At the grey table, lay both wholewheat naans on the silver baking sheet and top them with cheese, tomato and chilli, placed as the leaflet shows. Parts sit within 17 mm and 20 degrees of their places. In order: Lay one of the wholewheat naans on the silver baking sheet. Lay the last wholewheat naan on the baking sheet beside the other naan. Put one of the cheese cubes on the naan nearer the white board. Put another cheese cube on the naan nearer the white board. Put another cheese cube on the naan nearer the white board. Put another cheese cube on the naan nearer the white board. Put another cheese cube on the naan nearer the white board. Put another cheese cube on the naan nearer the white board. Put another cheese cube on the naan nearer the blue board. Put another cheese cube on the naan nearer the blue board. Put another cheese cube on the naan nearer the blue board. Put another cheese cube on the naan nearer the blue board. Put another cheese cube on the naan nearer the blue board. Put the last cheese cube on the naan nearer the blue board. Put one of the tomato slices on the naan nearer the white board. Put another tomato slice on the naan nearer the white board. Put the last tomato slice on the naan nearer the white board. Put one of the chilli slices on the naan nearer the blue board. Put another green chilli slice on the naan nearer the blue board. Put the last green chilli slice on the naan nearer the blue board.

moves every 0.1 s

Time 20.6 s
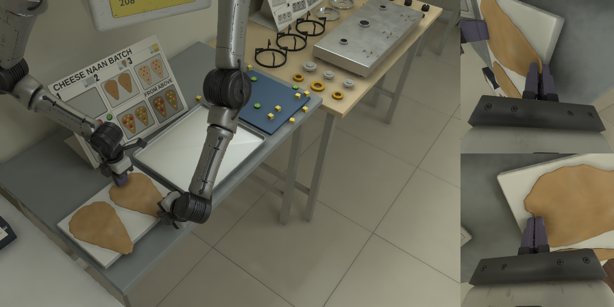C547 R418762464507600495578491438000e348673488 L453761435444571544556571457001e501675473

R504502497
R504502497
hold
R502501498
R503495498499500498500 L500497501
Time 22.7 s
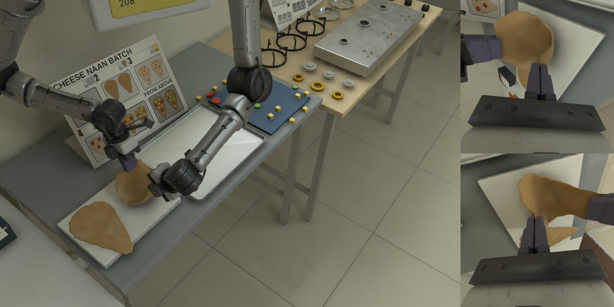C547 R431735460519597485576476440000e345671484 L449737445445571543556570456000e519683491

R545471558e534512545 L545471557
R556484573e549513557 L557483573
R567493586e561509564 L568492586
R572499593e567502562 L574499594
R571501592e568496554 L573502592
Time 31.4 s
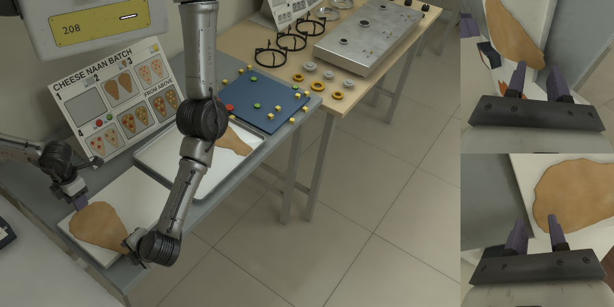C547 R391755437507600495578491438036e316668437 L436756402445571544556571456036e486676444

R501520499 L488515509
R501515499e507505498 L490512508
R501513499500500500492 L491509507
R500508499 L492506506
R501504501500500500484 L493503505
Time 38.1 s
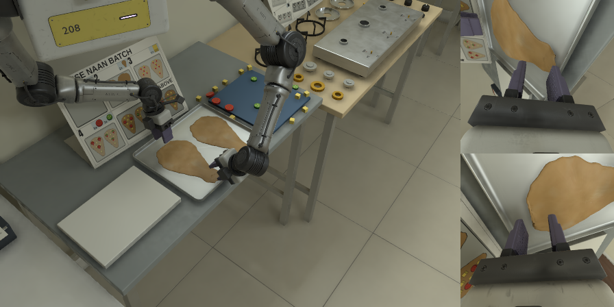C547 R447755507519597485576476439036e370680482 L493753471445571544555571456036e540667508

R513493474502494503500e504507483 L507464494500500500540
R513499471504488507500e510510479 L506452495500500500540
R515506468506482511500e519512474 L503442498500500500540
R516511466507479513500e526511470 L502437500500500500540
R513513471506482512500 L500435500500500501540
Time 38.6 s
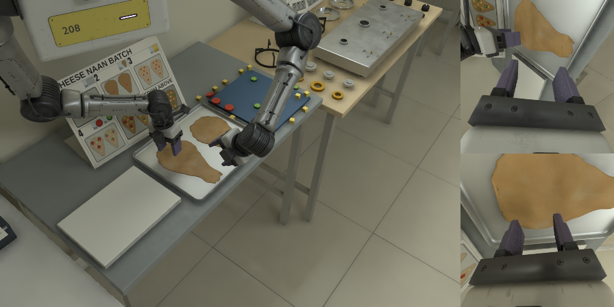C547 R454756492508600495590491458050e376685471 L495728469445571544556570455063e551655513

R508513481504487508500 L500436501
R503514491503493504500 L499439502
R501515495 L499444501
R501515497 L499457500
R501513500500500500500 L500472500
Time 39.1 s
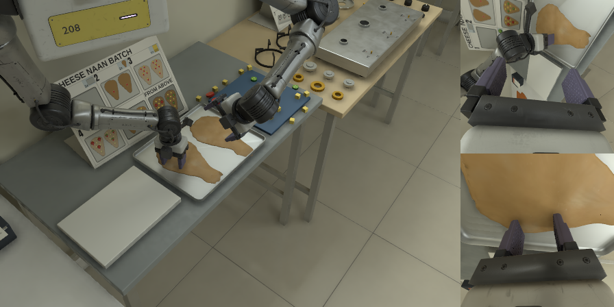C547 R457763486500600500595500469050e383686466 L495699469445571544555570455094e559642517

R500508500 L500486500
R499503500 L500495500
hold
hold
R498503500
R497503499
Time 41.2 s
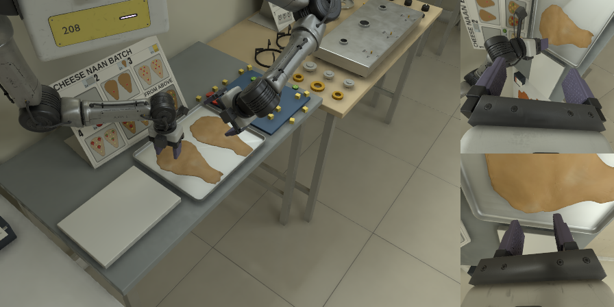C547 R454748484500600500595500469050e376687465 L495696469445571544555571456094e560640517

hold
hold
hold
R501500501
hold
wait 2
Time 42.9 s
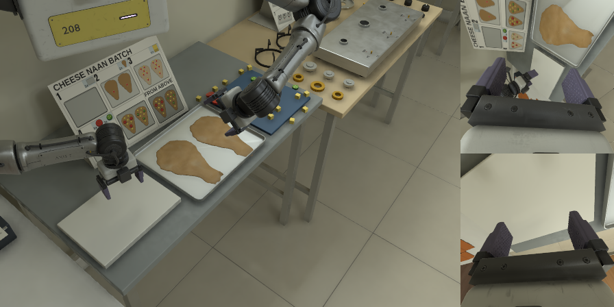C547 R423742441500600500576500566094e349683418 L495696469445571544555571456094e560640517

R461496446501463500500e469468443
R461497446500463501500e470464447
R461497445500463501500
R462498446500463500500
R463498447500463500500
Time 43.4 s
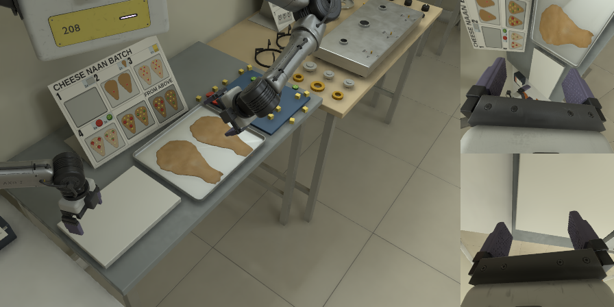C547 R406741416500600500526500597094e334664392 L495696469445571544555571456094e560640517

R464498451500466500500
R472498461500473500500
R481499474500482500500
R492500487500490500500
hold
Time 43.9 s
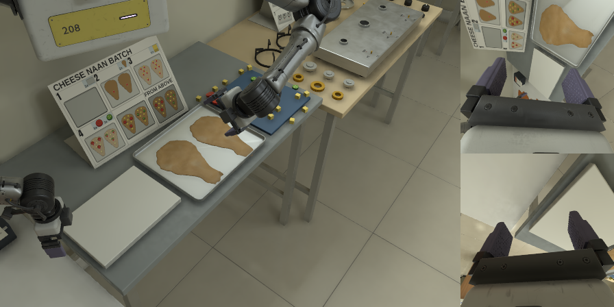C547 R393740399500600500484500599094e326650384 L495696469445571544555571456094e560640517

hold
R500500500
B499501500
B498503500
B496508500
B494513500
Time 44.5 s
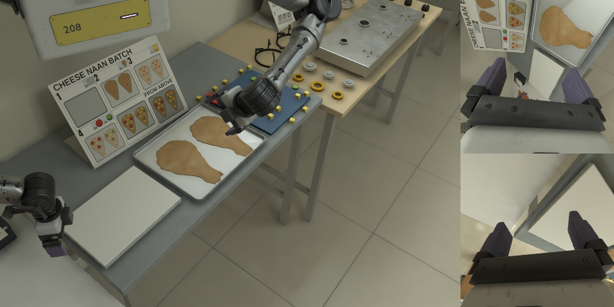C547 R394740400500600500484500599094e327650385 L496696471445571544555571455094e561640518

B491520500
B488525499
B485531499
B483536499
B480541499
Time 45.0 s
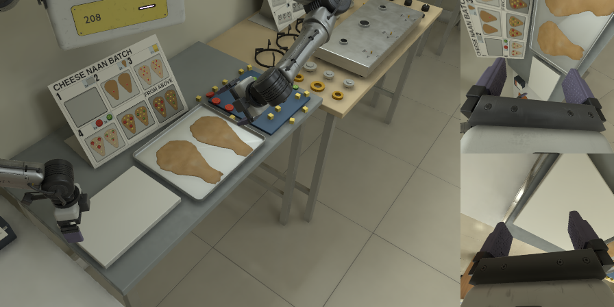C547 R402740410500600500484500599094e336650397 L504696480445571544555571455094e571640529

B478545499
B476550499
B474554499
B472558499
B471561499
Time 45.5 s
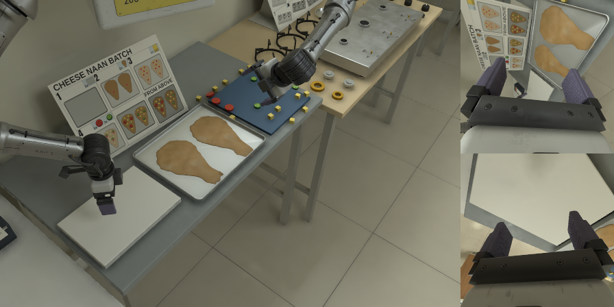C547 R419740432500600500484500599094e354650420 L521696502445571544555571455094e589640552

B469563499
B468565499
B467567499
B467569499
B466570498
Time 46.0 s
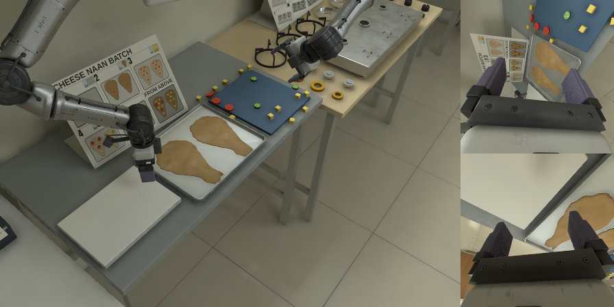C547 R444740464500600500485500599094e377650449 L547696534445571545555571455094e612640580

B466570498
B466570498
B466570499
R500500500 B466569499
B466567499
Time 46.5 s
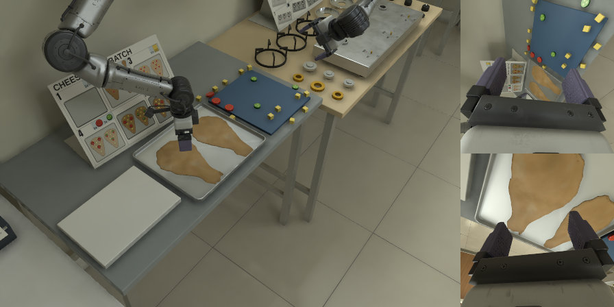C547 R469740495500600500485500599094e401650481 L572696565445571545554571455094e638640611

B468565499
B469562499
B470559499
B472556499
B474553499
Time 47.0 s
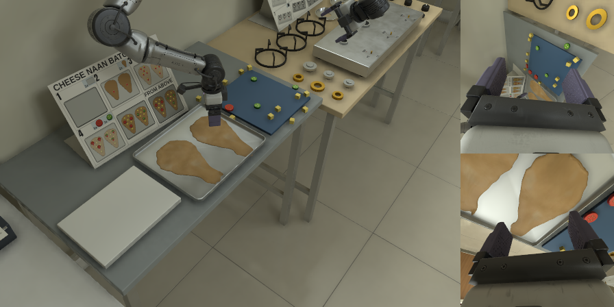C547 R490740523500600500486500599094e423650509 L593696592445571545554571455094e660640638

B476548499
B478544499
B480539499
B483534499
B486529499
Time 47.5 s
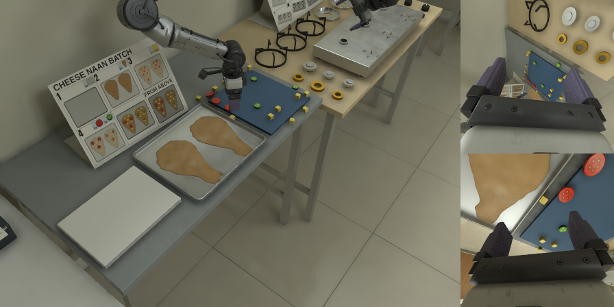C547 R504740541500600500486500599094e438650529 L608696610446571545554571454094e675640657

B488523499
B491518500
B494512500
B497506500
hold
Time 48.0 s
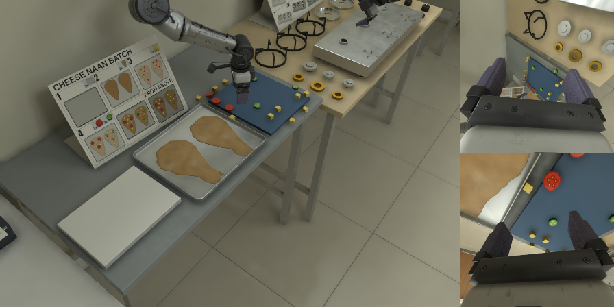C547 R511740550500600500486500599094e443650536 L615696618446571545554571454094e681640664

hold
hold
hold
R495505492500493500500
R489510482500485500500
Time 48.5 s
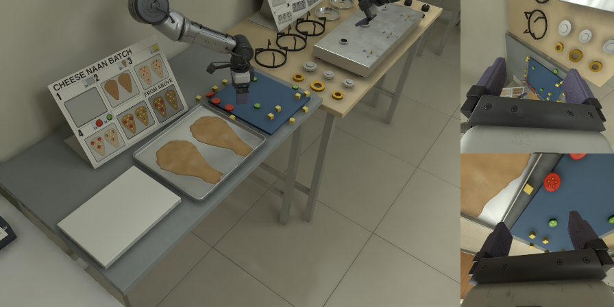C547 R511740549500600500485500599094e443649536 L615696618446571545554571454094e681640664

R480517468500475500500
R475523459500468500500
R473525454500464500500
R474524457500465500500
R480520467500471500500
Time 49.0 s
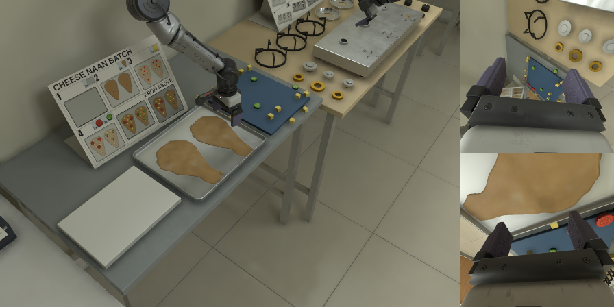C547 R499752529500600500435500576094e445644529 L615696618446571545554571454094e681640664

R487517479500479500500
R493515489500489500500
R495515494
R497515497
R500515499
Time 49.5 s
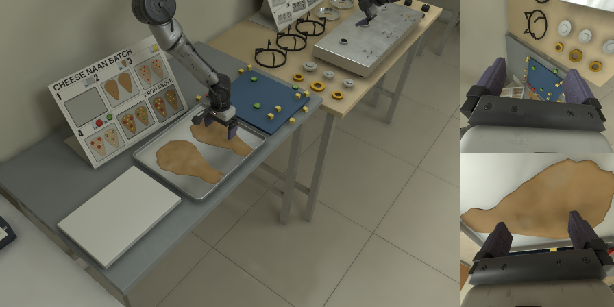C547 R494760522500600500421500562094e449646528 L615696618446571545554571454094e681640664

R500515500
R500514500
R500509500
hold
R498502500
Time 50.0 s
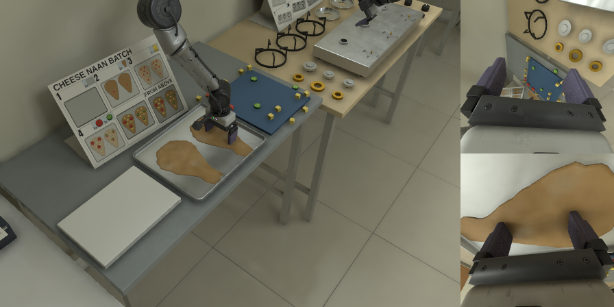C547 R494765522500600500422500562094e452649529 L615696618446571545554571454094e681640664

R496502500
R494502499e500498498
R492502499
R491502499
R489502499
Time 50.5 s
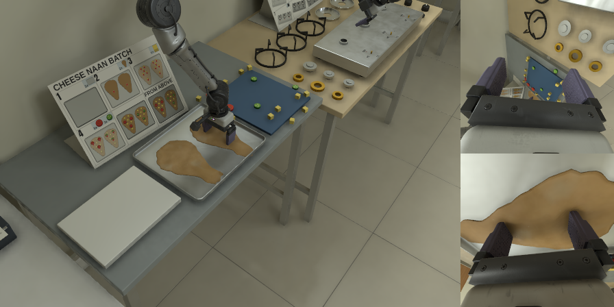C547 R493765522501600500422500562094e452648528 L615696618446571545554571454094e681640664

R491502499
R492501499
R495497500
R496492500
R498482500
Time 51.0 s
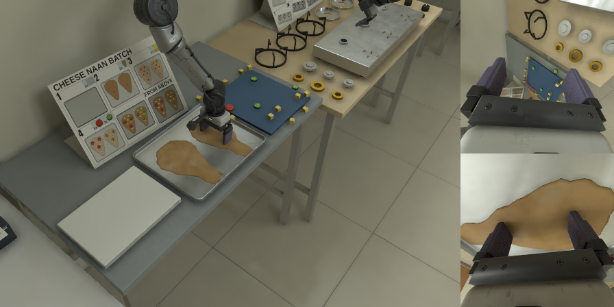C547 R490764522500600500422500562094e450647528 L615696618446571545554571454094e681640664

R500472499
R500464499
R500462500
R500475501
R500490501
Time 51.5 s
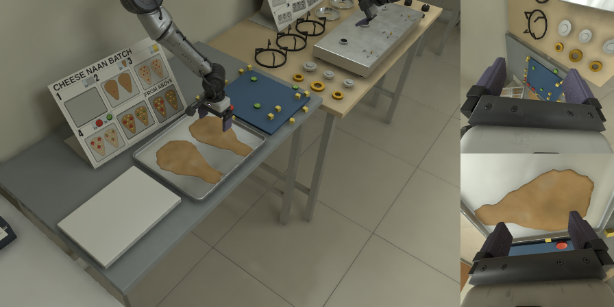C547 R490748521500600500422500562094e441636527 L615696618446571545554571454094e681640664

R500500501
hold
hold
hold
R499500500
hold
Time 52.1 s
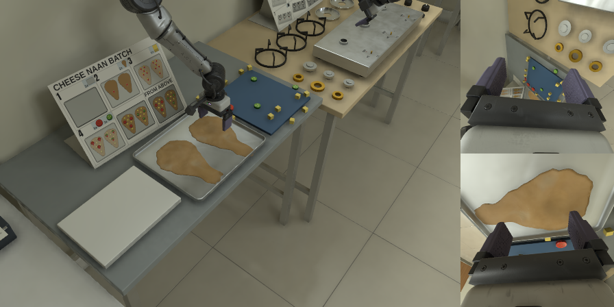C547 R490748521500600500422500562094e441636527 L615696618446571545554571454094e681640664

R499500499
hold
hold
hold
R494502492
R486505482
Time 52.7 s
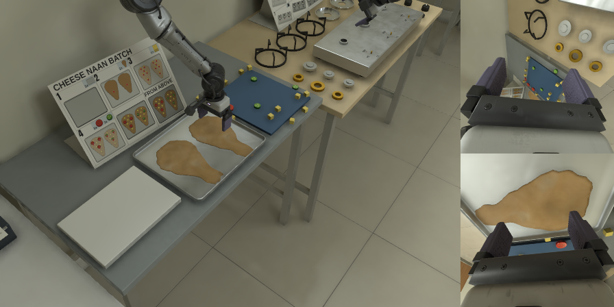C547 R489748520500600500422500562094e441636527 L615696618446571545554571454094e681640664

R475508468
R468511459
R465511453
R466512455
R473511464e512505494
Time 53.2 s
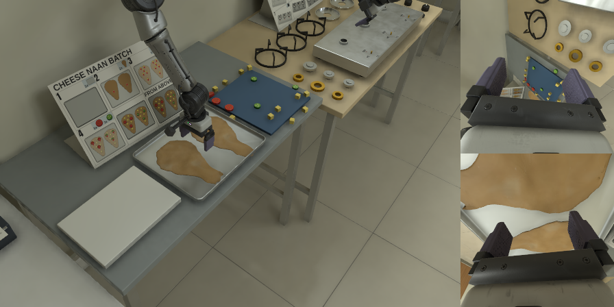C547 R473754500500600500422500562094e443636525 L615696618446571545554571454094e681640664

R482511476
R490512486
R494514493
R497515496
R499515498
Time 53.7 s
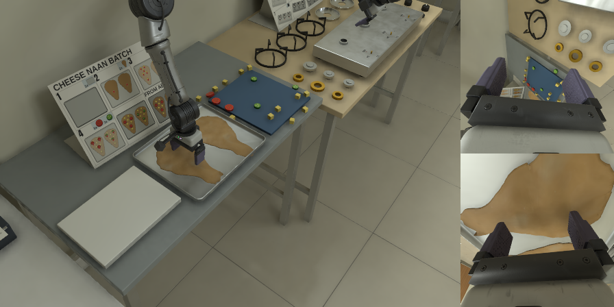C547 R468760493500600501422500562094e449641525 L615696618446571545554571454094e681640664

R499515499
R499514500
R500509500
hold
R498502501
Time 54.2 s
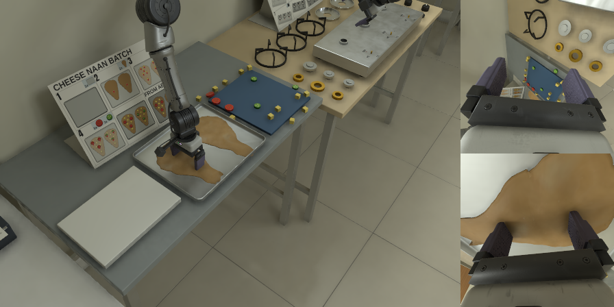C547 R467765492500600500422500562094e452646526 L615696618446571545554571454094e681640664

R496502501
R493502500
R491502500
R489502500
R488502500
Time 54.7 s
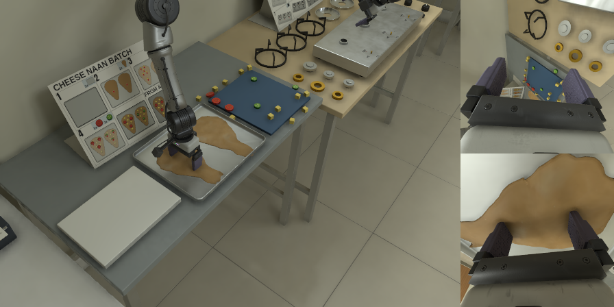C547 R465765492501600500422500562094e451646527 L615696618446571545554571454094e681640664

R490502500
R493501500
R495498501
R496493501
R497482501
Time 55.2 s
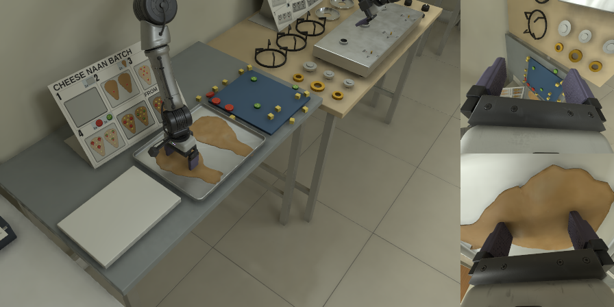C547 R462764492500600500422500562094e449645528 L615696618446571545554571454094e681640664

R500471499e483471492
R500463499e479465493
R500462500e478466497
R500475501500500500500
R500490501
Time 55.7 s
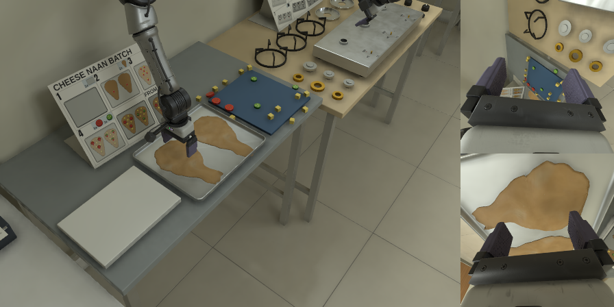C547 R462748492500600500422500562094e440631525 L614696618446571545554571454094e681640664

hold
hold
R509500506500506500460
R521500514500513500460
R536500524500522500460e500505503
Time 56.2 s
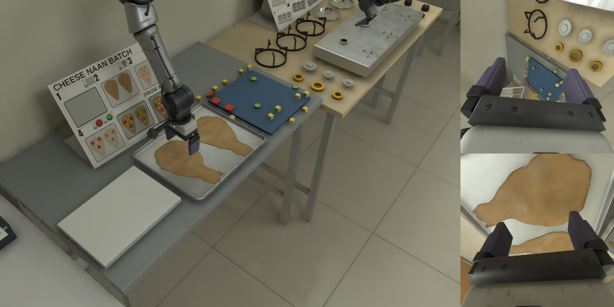C547 R466748494500600500427500568094e440631525 L615696618446571545554571454094e681640664

R545499530500530500500e501510505
R552499535500535500500
R556499537500537499460
R558499538500539499461
R557499539501539500500
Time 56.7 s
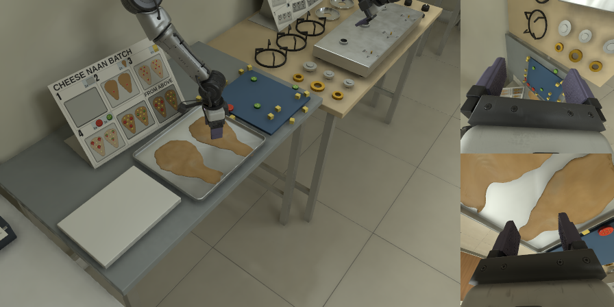C547 R492747512500600499478501598060e442638528 L615696618446571545554571454094e681640664

R557499539501539500500
R558499538500539500500e523530505
R557499538500539500500e526532507
R558499538500538499500e529534510
R555499538500537499500e530535514
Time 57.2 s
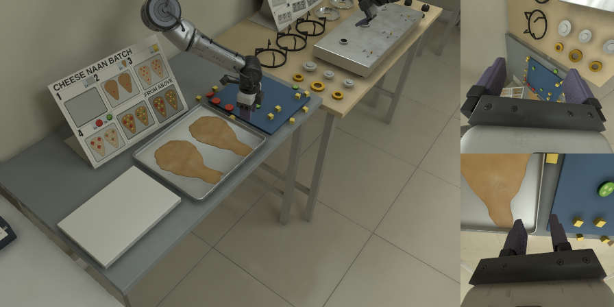C547 R521747531500600500545500589039e454654531 L615696618446571545554571454094e681640664

R551500535500535500500e531533516
R541499528500528500500
R529499519500520500500
R514500509500511500500
R505500503
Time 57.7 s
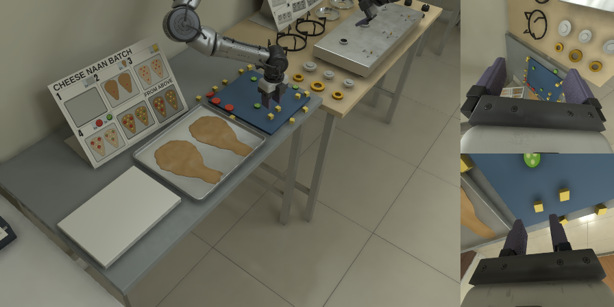C547 R540746544500600500578500562039e466666538 L615696618446571545554571454094e681640664

hold
hold
R500508501500499500500
R500516501500498500500
R501523502500497500500
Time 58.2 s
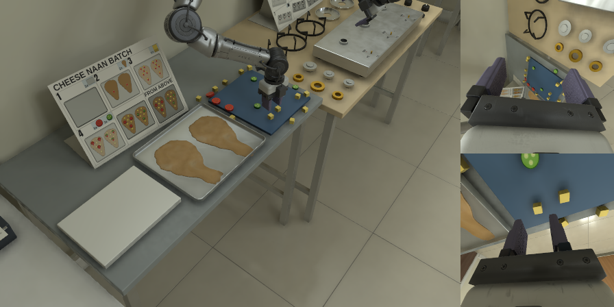C547 R540749544500600500578500563039e467667539 L615696618446571545554571454094e681640664

R502525502500497500500
R501524501500498500500
R500521501500499500476
R499517500
R500514500
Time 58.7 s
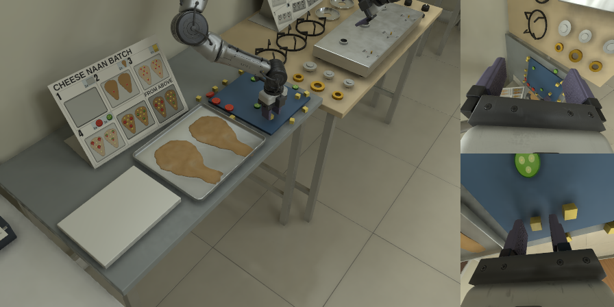C547 R540760545500600500576500565038e471671542 L615696618446571545554571454094e681640664

R500508500
hold
hold
R500500500500500499495
hold
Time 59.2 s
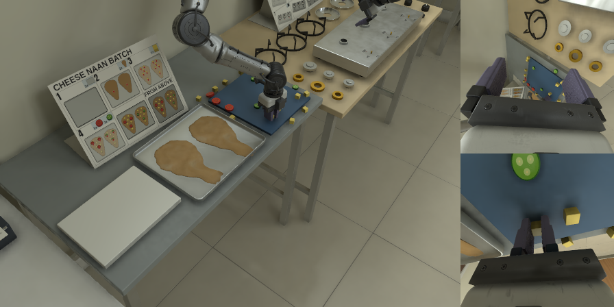C547 R540763545500600500576500565016e472672543 L615696618446571545554571454094e681640664

R500500500500500500500
hold
R500497500
R500491500e497495494
R500482499
R500472499
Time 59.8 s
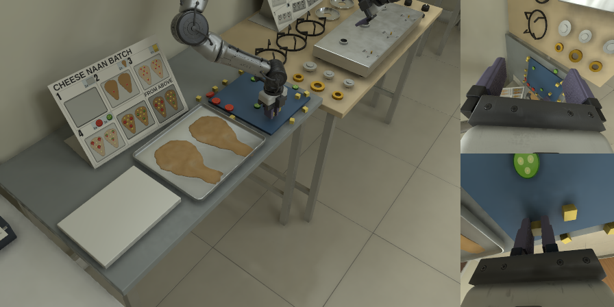C547 R540759545500600500576500565016e471670541 L615696618446571545554571454094e681640664

R500474500
R500486500
hold
R500500500
hold
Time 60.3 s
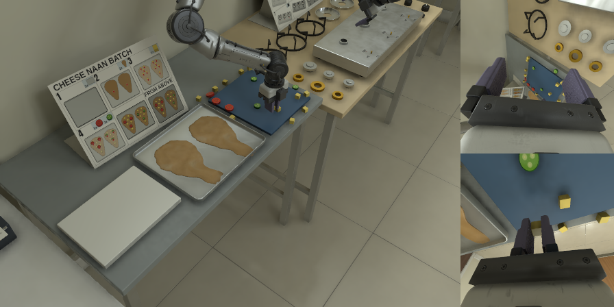C547 R540752545500600500576500565016e468668539 L615696618446571545554571454094e681640664

R495500498
R485500493500499500500
R470500485500498500500
R455500477500497500500
R445501473500497500500e463474493
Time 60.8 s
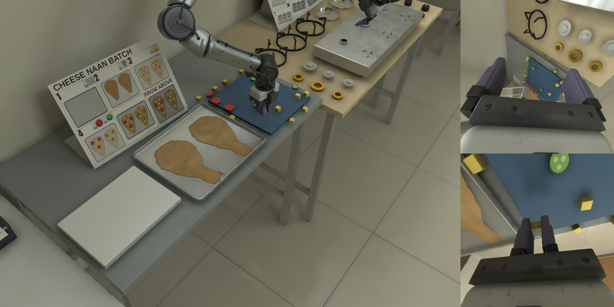C547 R530752539500600500574500567016e460663538 L615696618446571545554571454094e681640664

R440501471500497500500e462471493
R439500469500497500500
R439500469500497500500
R439500469500497500500
R439500469500496500500
